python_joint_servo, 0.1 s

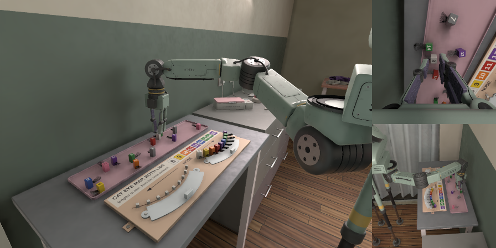R joints 44 109 -95 79 -70 89 111, 813 -42 49, 0 0 -100, -97 -22 0, 24. Torso joints 556. Base. Camera 243 509 391, 56 -74 -38, -79 -61 1
arm.servo_j([0.775, 1.905, -1.654, 1.379, -1.229, 1.555, 1.932])
arm.gripper.move(0.024)
torso.move(0.556)
base.move(0.000, 0.000, 0.000)

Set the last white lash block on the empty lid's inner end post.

arm.servo_j([0.777, 1.891, -1.666, 1.391, -1.241, 1.536, 1.938])
